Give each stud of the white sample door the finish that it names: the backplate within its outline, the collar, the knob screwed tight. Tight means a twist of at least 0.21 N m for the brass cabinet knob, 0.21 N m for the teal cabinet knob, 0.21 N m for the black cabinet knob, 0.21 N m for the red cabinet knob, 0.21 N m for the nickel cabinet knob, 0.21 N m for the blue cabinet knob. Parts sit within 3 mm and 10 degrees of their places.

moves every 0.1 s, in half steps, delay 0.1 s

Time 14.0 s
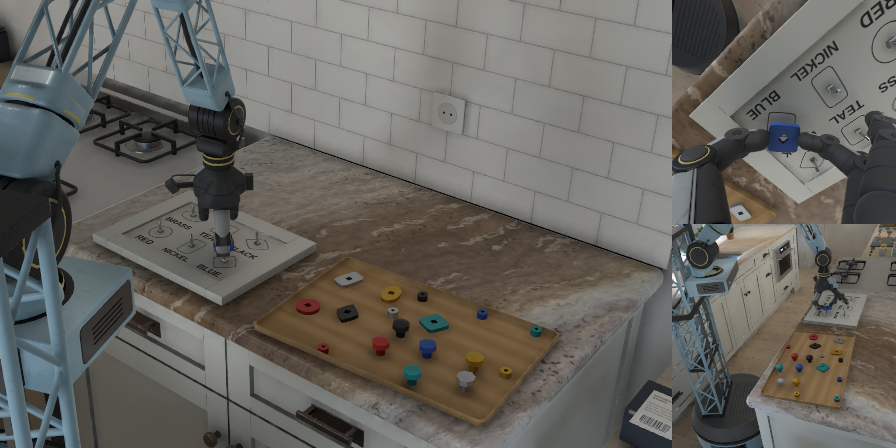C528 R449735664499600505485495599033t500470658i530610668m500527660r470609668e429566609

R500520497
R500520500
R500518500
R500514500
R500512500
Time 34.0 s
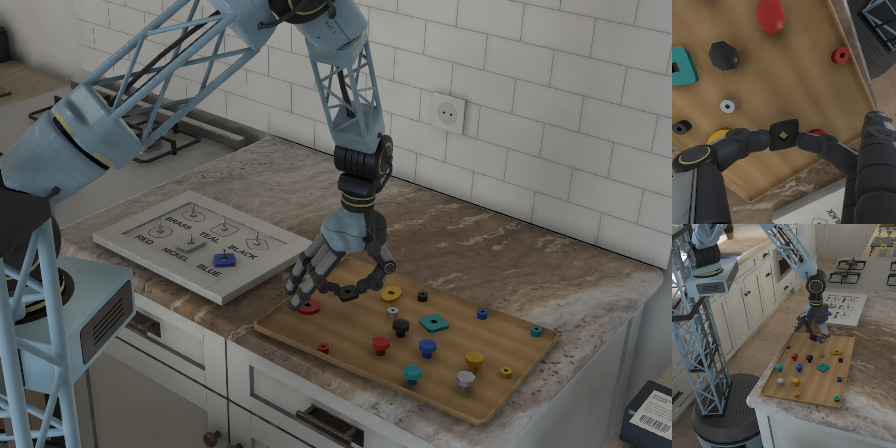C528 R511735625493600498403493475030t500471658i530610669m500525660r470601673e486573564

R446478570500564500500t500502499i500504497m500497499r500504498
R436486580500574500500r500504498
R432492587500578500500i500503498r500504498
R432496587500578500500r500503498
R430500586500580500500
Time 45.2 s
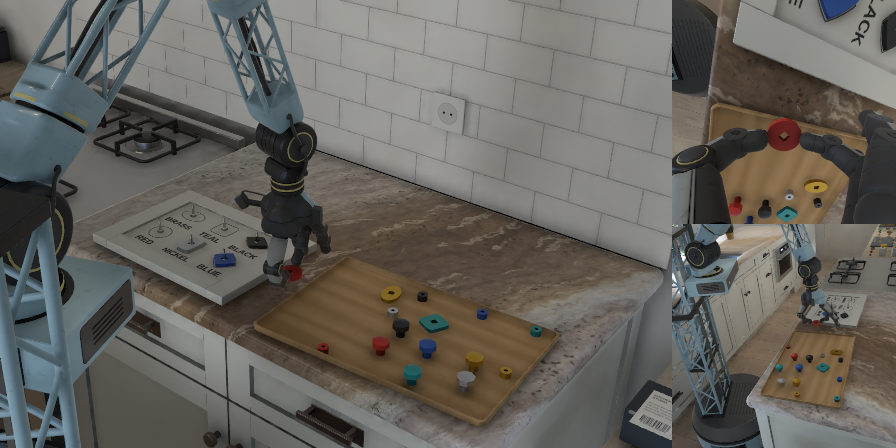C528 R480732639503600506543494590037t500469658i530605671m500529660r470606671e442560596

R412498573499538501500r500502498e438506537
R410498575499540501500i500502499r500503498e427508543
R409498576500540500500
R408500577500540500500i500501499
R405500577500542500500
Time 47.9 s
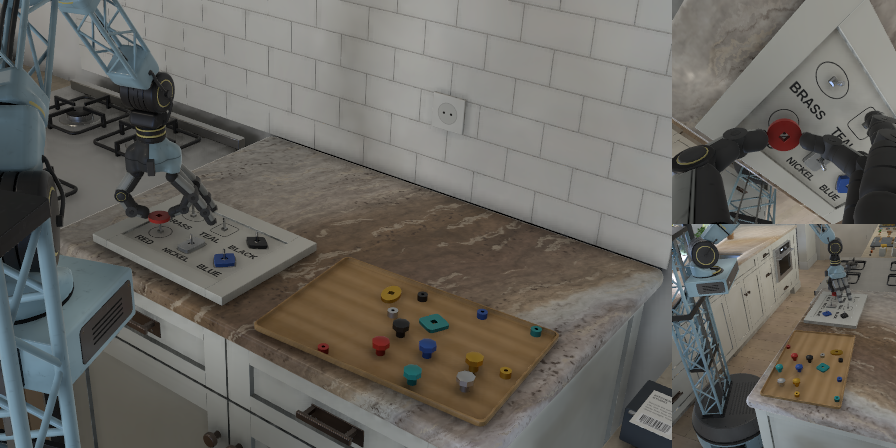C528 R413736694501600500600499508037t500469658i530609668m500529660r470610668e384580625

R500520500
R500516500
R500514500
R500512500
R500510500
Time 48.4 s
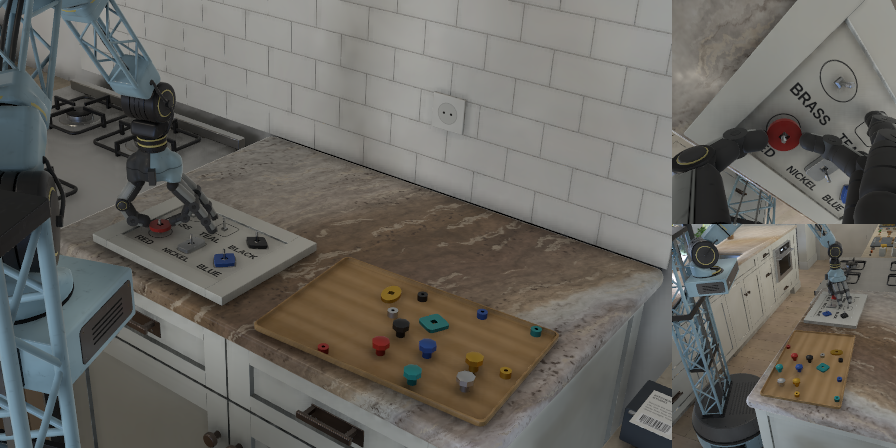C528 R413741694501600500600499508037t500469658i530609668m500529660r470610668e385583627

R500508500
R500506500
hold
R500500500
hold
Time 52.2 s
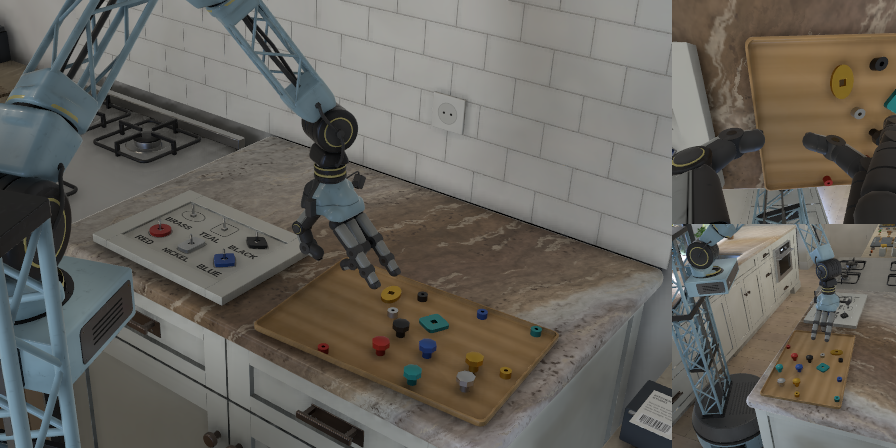C528 R510732640503600496573495432045t500465657i530625657m500533660r470624657e437576614

R615500434499528499500
R615500434500528497500
R615500434500528497500e562536491
R612500437499528499500e562540491
R600506444499524499500
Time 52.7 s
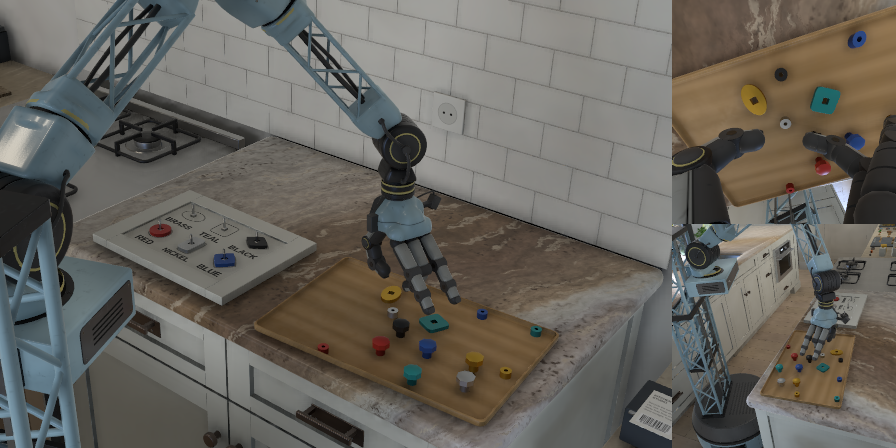C528 R539732623503600495554494416045t500465657i530625657m500533660r470624657e455585611

R583510452499520499500
R552520467500512497500
R527524484500506497500
R508522497
R504514499
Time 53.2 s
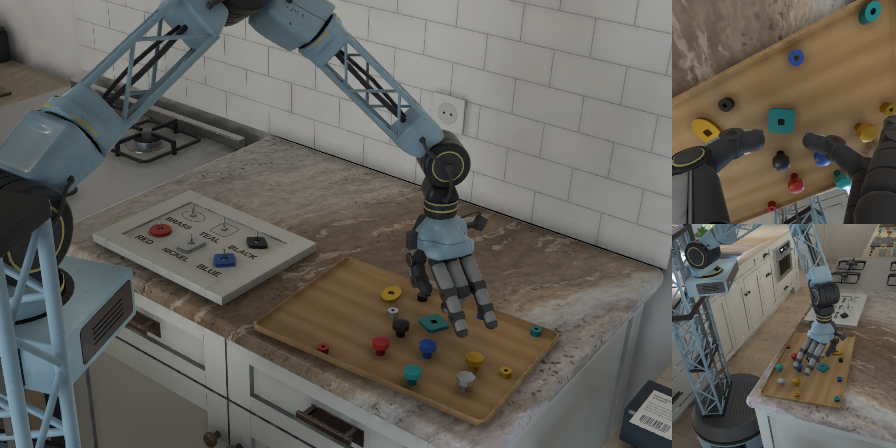C528 R552736616503600494545493411045t500465657i530625657m500533660r470624657e464592609

hold
hold
hold
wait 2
R496504501m500499500
R494510503t500500501i500499501m500498499r500499501
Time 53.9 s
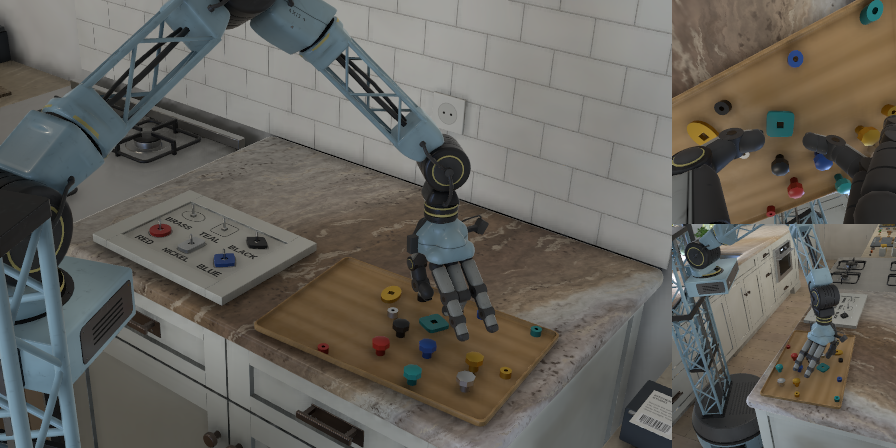C528 R552737616503600494545493411045t500465657i530625657m500533660r470624657e464593609

R493522501i500496503m500497499r500495505
R496532501t500501500i500500499m500499500r500501500
R497536500i500499500m500498500r500499501
R499534501t500499500i500503498m500501501r500502498
R497526500t500501500m500499500
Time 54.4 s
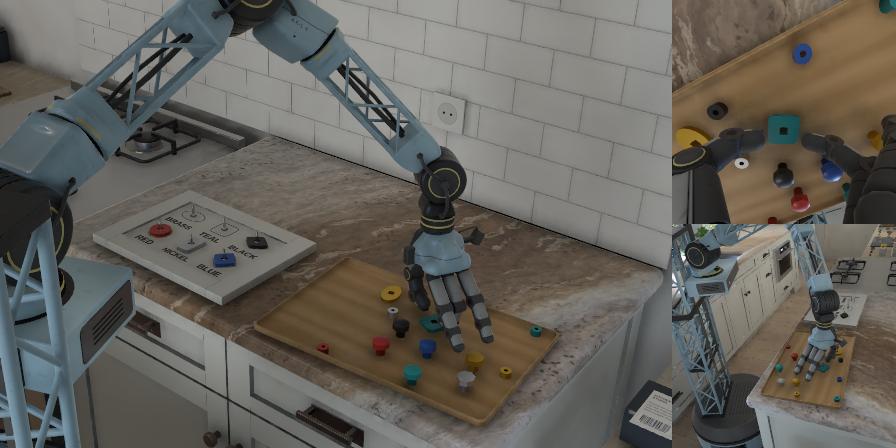C528 R551745616503600494545493411042t500465658i530624657m500531660r470622660e466597611

R500516500m500501500r500504497
R500508500m500501500
Rr500502498
Rr500501499
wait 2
R499500499t500504500m500497500
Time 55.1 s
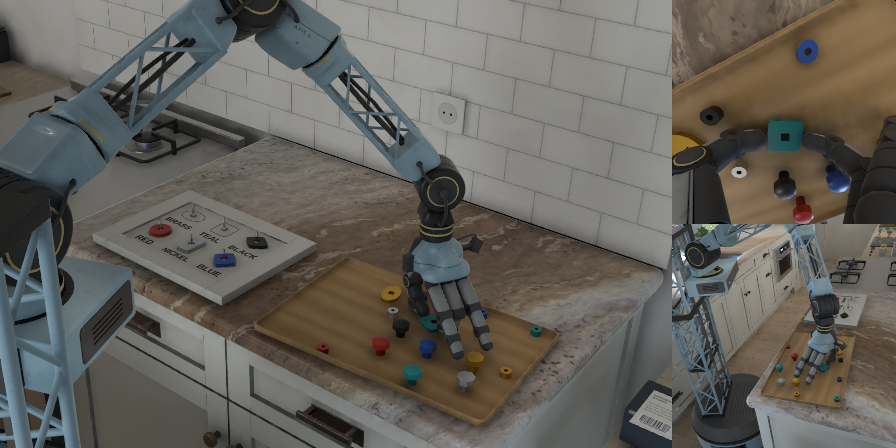C528 R551747616503600494545493411043t500466658i530625657m500532660r470625657e467598611

R499496499t500506500m500495500
hold
Rt500501500m500495500
Ri500499501m500498499r500499501
Rt500501499i500495504m500495498r500493506
Ri500492507m500496498
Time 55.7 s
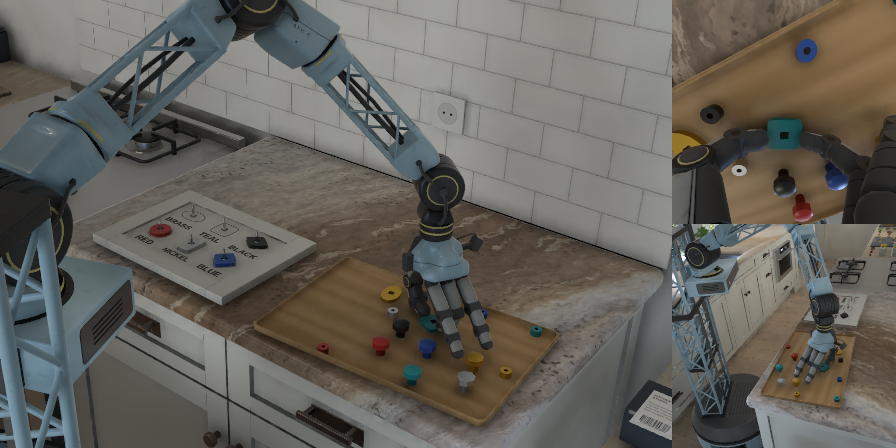C528 R551746616503600494545493411036t500469658i530624658m500528660r470623658e467598611

R500500500t500503499i500492506m500495498r500493506
R500494500i500492506r500492506
R500486500i500492506r500492506
R500474500i500492505r500492506
R500464500t500504499i500492505r500492505
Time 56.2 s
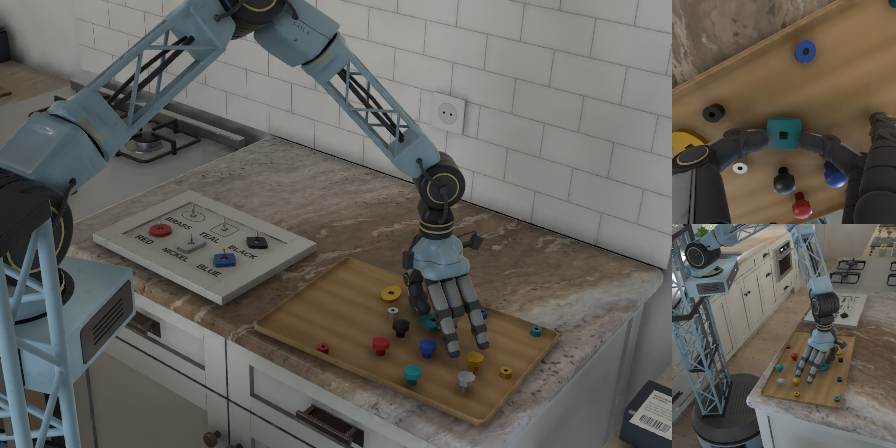C528 R551744616503600494545493411035t500469658i530611668m500528660r470612667e466596610

R500460500
R500464500i500494504r500497502
R501474501i500494503r500496502
R501484501
R500494500
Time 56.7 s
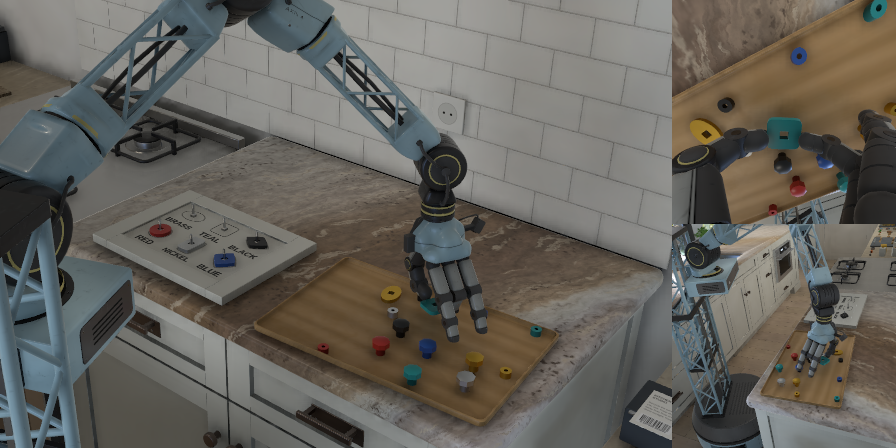C528 R551737616503600494545493411035t500469658i530601673m500528660r470604672e463591609

Ri500499501r500497501
hold
hold
R493494504t500503499
R482488513500498500500i500502499m500496499r500502499
R461480532500496500500i500503498r500503498
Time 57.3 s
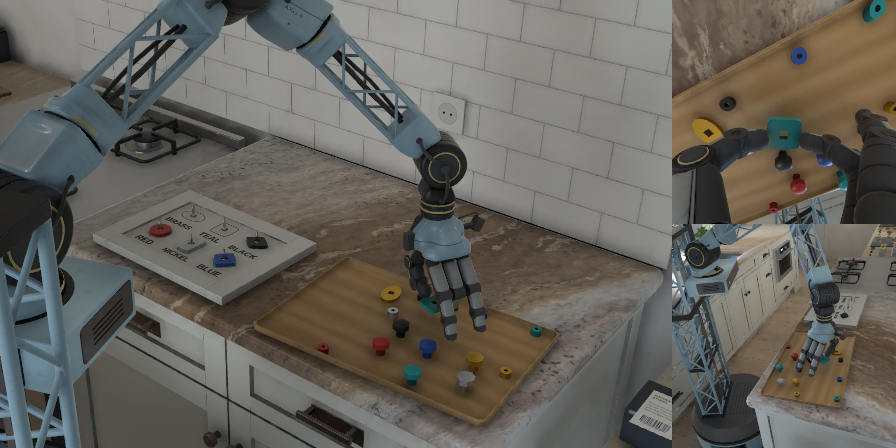C528 R550735617503600494546493411035t500469658i530601674m500528660r470601673e462590610

R437476550500492500500i500504497r500504498
R414478567499490499500i500505497r500505498
R400484576497488500500t500502499r500504498
R396492583499488501500i500504498r500503498
R395498582500488500500i500503498m500497499r500502498
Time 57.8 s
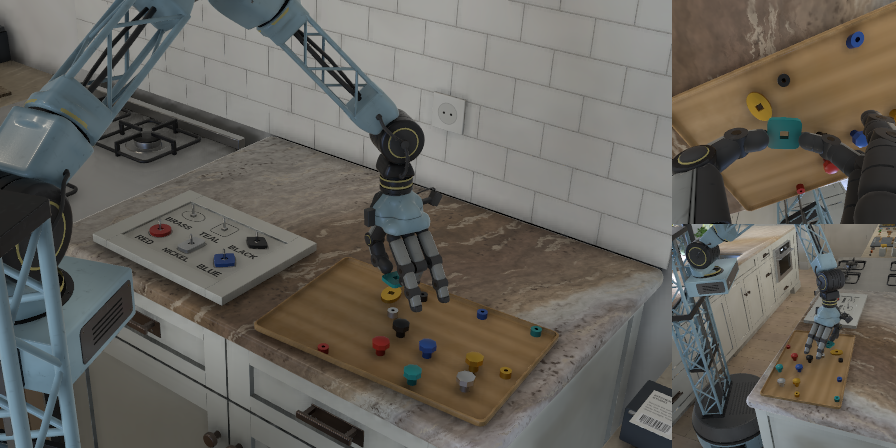C528 R528731634504600493553492416035t500469658i530607670m500528660r470607670e445584616

R396500583500488500500
R393498583500488500500r500502499
R396500583499488501500i500501499r500502499e420498528
R395500582499488501500i500501499e420502528
R395500582500488500500
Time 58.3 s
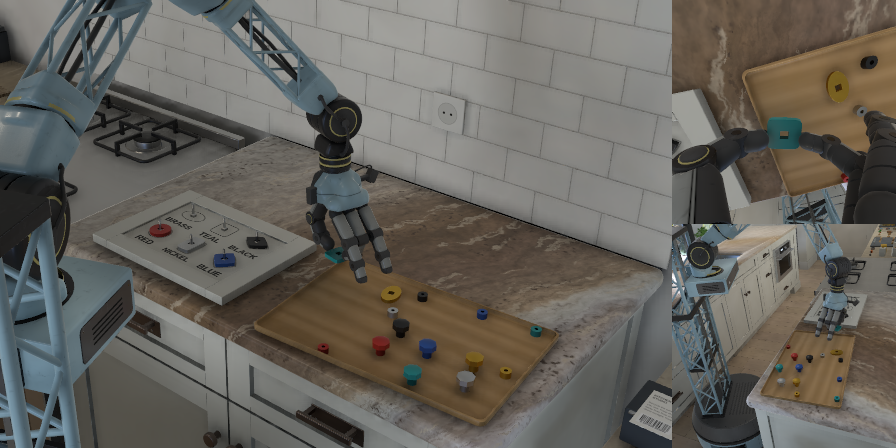C528 R501731655505600493562492422035t500470658i530609669m500528660r470609668e424582623

R395498582500488500500
R396500580500488500500
R396500583500488500500
R395500585500488500500
R395500582501488501500
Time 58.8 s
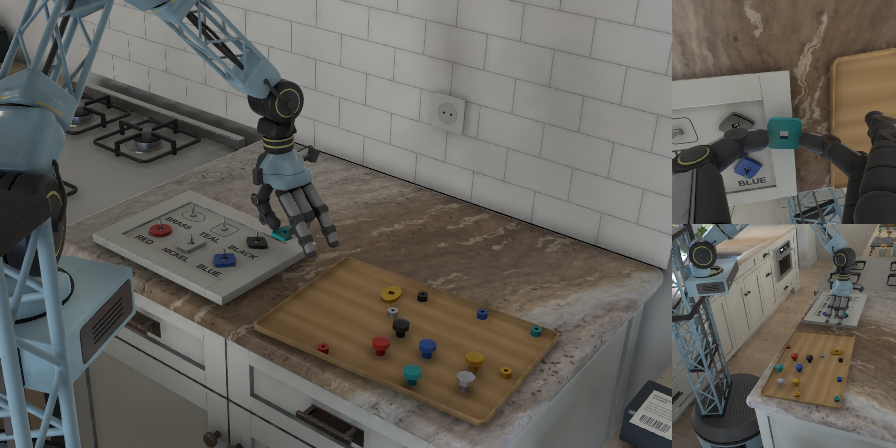C528 R474731676506600494570491429035t500470658i530610668m500528660r470609668e405584627

R395500582501488501500
R398500579500488500500
R407502572500488500500
R424504560500490500500
R451508539
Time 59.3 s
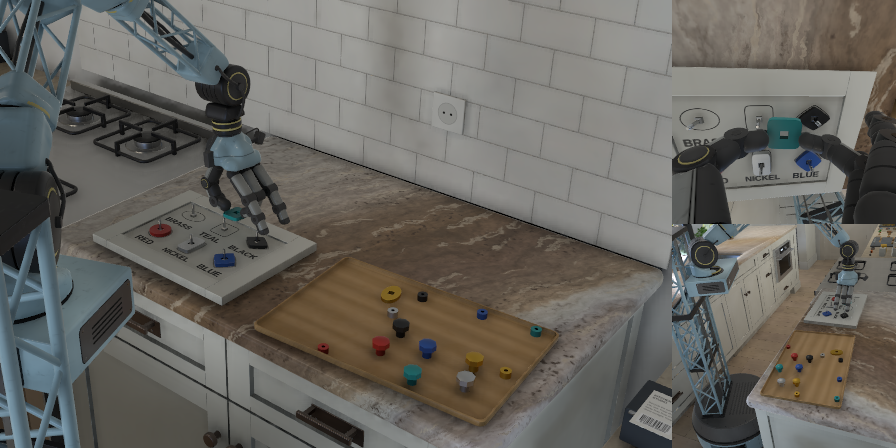C528 R450732695507600494577491436035t500470658i530610668m500528660r470609668e390588630

R473512522501498501500
R489512509501498501500
R499506501
R501502499
hold
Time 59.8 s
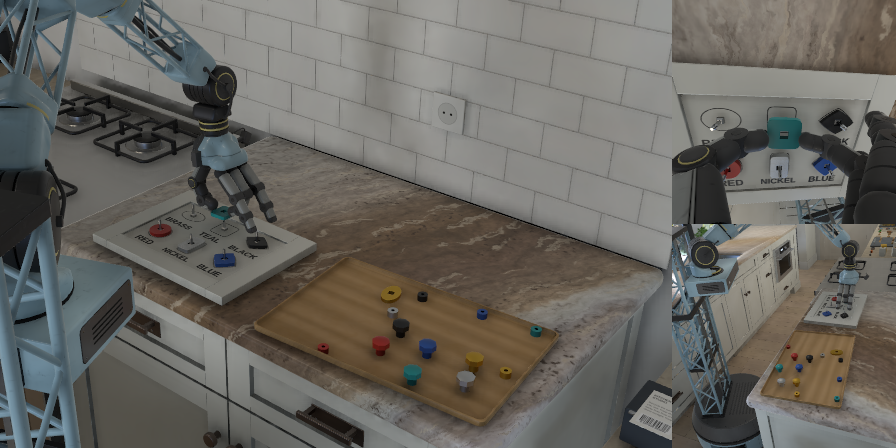C528 R446734697506600494577492437035t500470658i530610668m500528660r470609668e389591631

R500500500
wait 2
R500502500
R500506500
R499512501
R499516501
R500518500
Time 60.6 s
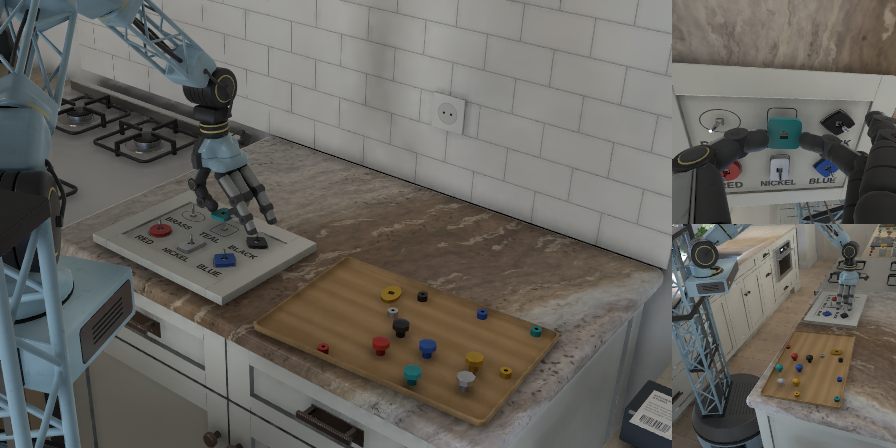C528 R446736698506600494578492437035t500470658i530610668m500528660r470609668e389592632

R499520499
R499520499
R500518500
R500514500
R500512500
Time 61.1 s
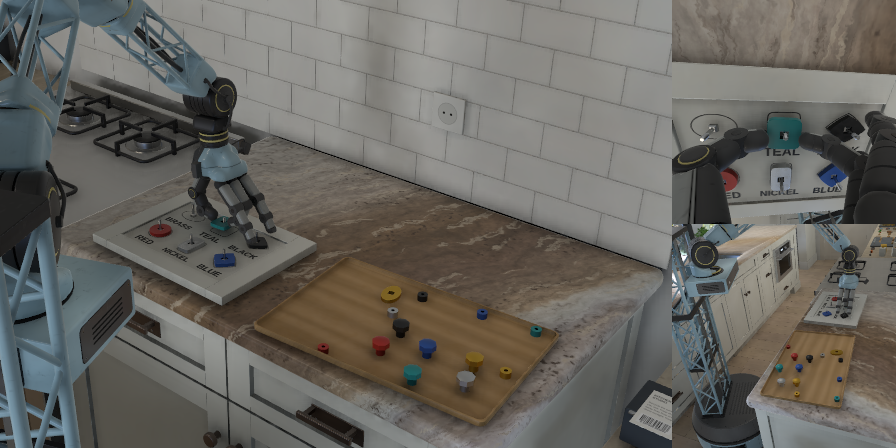C528 R446741698506600494577492437035t500470658i530610668m500528660r470609668e390595634

R500510500
R501508499
R500506500
R500504500
hold
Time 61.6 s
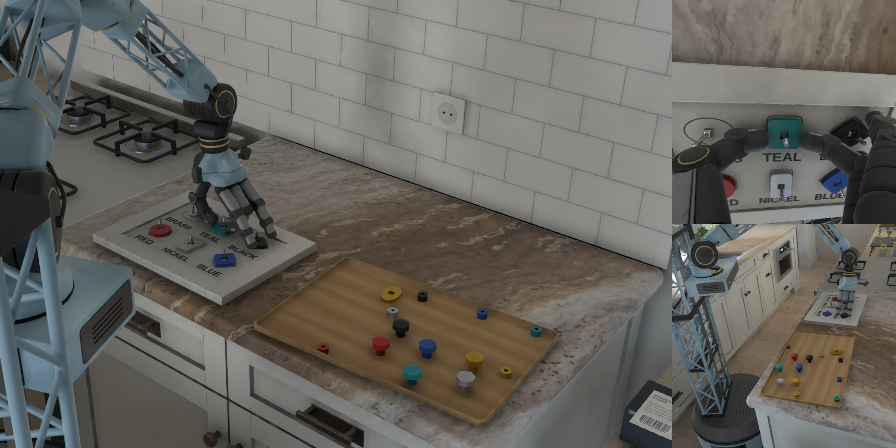C528 R446743698506600494577492437035t500470658i530610668m500529661r470609668e390596634

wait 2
Rt500501500m500498499
R500498500t500500499m500499500
Rt500499500m500501500
hold
Rt500498500m500502500
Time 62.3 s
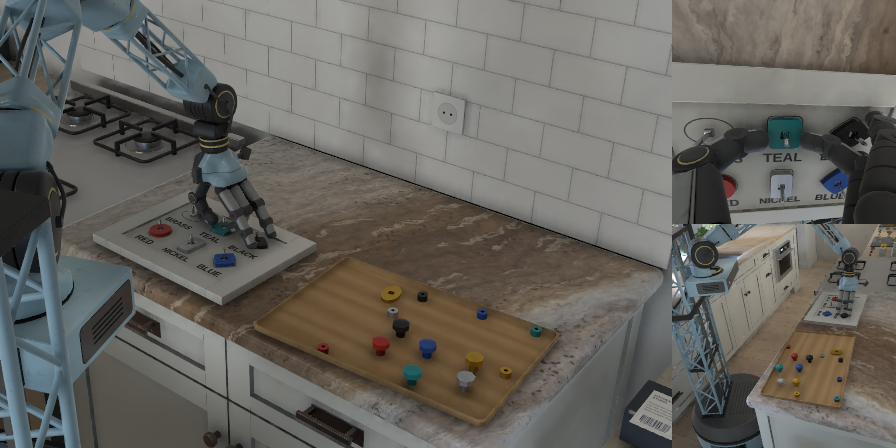C528 R446743698506600494577492437036t500469657i530610668m500529661r470609668e390596634

Rt500496500i500507496m500503499r500507495
Ri500510493r500511492
R501498499i500511492r500511492
R501490499t500499501i500508493r500509493
R500478500i500506495
R500458500r500504497
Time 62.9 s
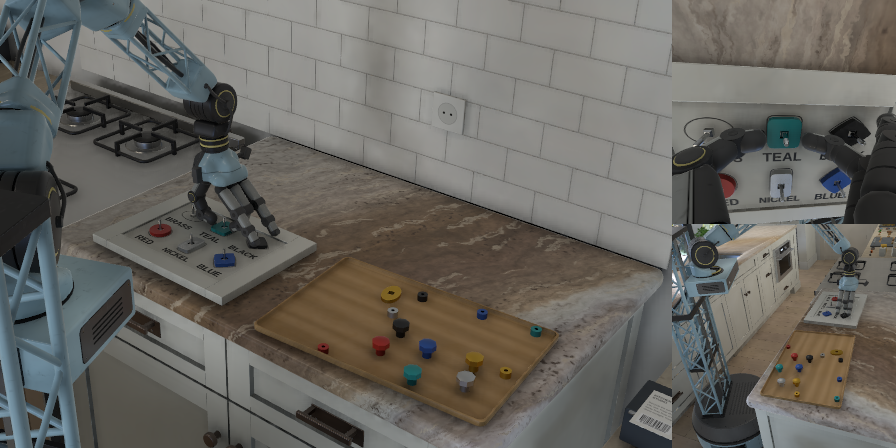C528 R446742698506600494577492437043t500466658i530622660m500532660r470622659e390595634

R501448499i500502498
R508454494
R518472487497500500500
R544488473497498500500
R567494457500494500500e538486493
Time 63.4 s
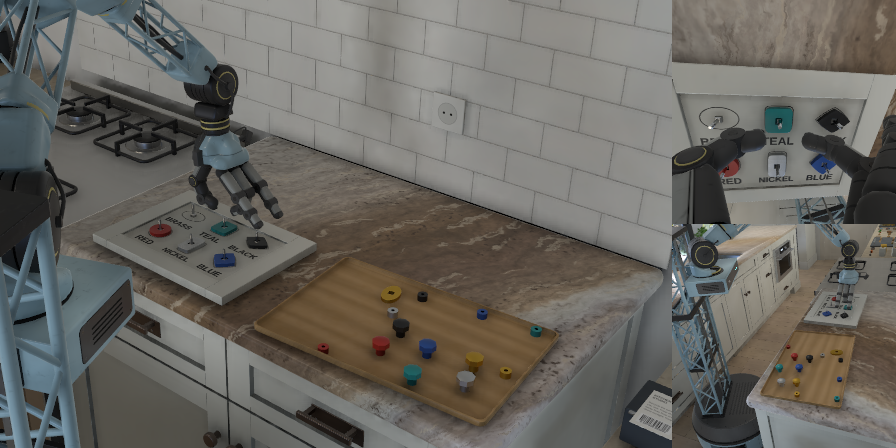C528 R448732696506600494578491438043t500466658i530624657m500532660r470625657e391589631

R591498438501492501500e555480489
R604500428501492501500e569478487
R609500425500494500500
R609500425500492500500
R608500427500492500500
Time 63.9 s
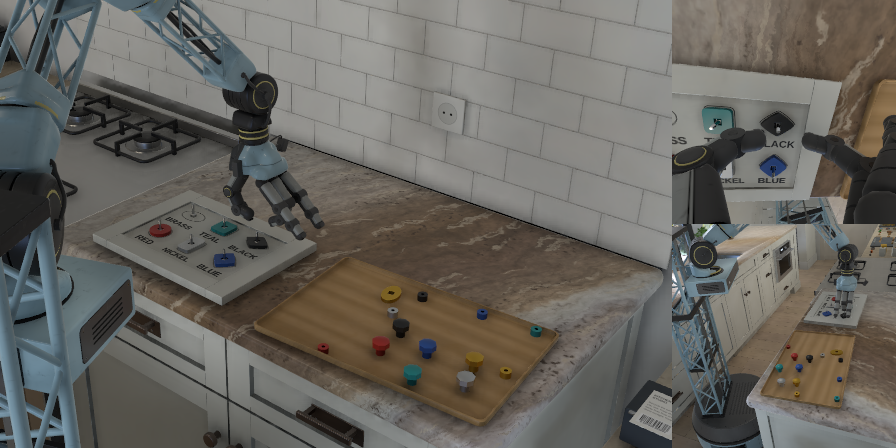C528 R473732680506600495581492443043t500466658i530624657m500532660r470625657e408584627

R608498427500492500500
R610498425500492500500
R608498427500492500500
R608500427500492500500
R608500427500492500500
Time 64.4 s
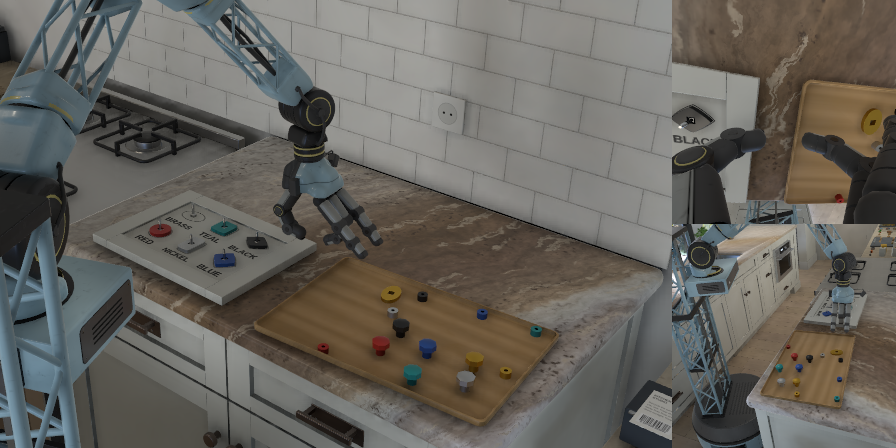C528 R501732661506600496586492449043t500466658i530624657m500532660r470625657e430581620

R609500425500494500500
R605500430501494501500
R593504437501494501500
R577510447500494500500
R551518466
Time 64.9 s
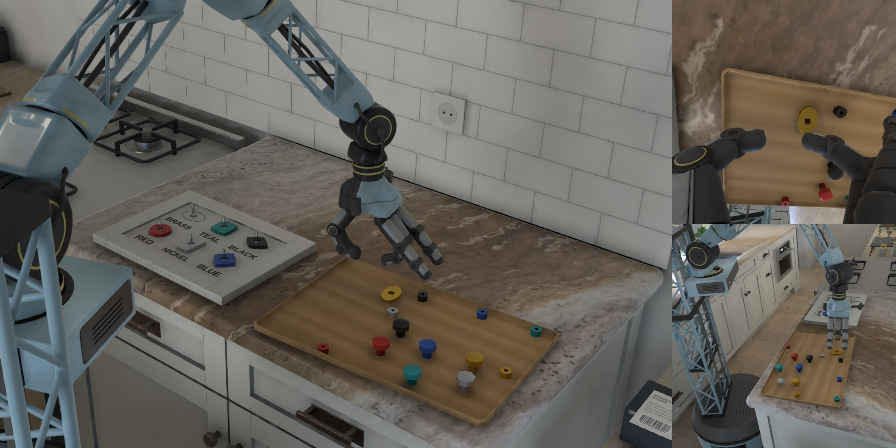C528 R527732644506600497589494455043t500466658i530624657m500532660r470625657e450583612

R527522481
R508520494
R501512499
R499506501
hold
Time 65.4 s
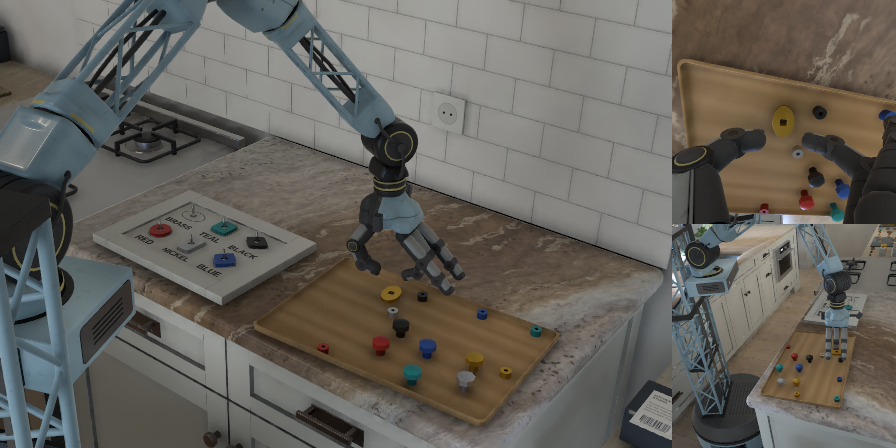C528 R532737640506600497589493455043t500466658i530624657m500532660r470625657e454586612

hold
R500500500500498500500
hold
hold
R500502500t500503500m500498500
R501510499t500502500m500499500
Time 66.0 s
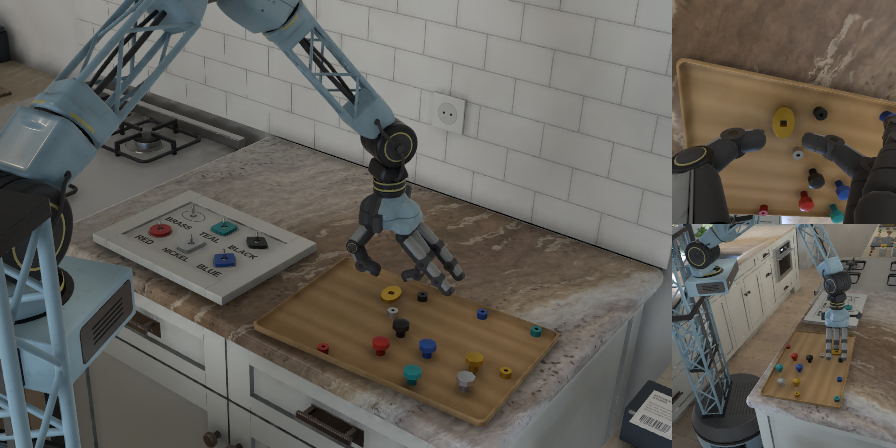C528 R532737640506600497590493456043t500466658i530624657m500532660r470625657e454586612

R501522499t500503499i500496503m500497499r500498502
R501534499500498500500t500501500i500501500m500499500r500500499
R501538501
R500536500t500502499i500498502m500498499r500499501
R500526500t500501500i500501500m500499500r500503497
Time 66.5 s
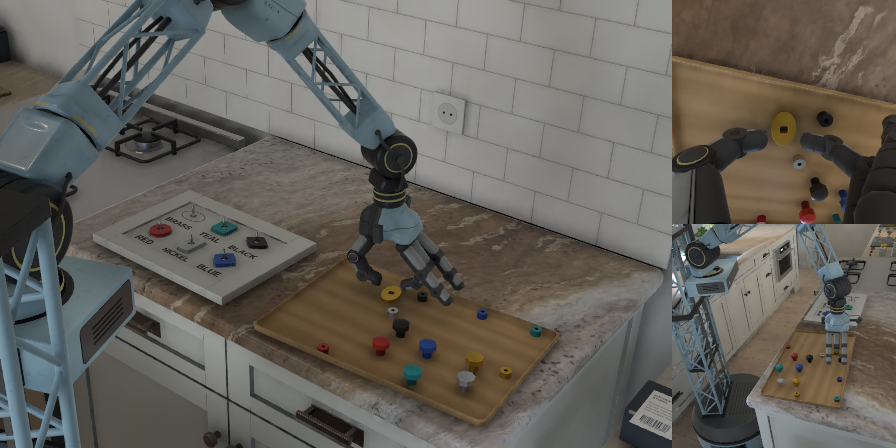C528 R533744640506600496590493457038t500468658i530625657m500530660r470621660e457591614

R500514500i500499500m500499500
R501506499t500501500i500497503m500498500r500501499
R499504499i500501499m500499500r500504497
Ri500501500m500499500r500504497
Rt500502500i500498501m500498500r500501499
